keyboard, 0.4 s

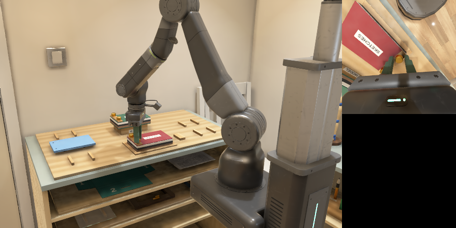R -132 480 1159, 1 100 0, -13 0 -99, 31. Base. Camera 550, 0 31 95, 100 -1 0

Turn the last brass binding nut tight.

> q51
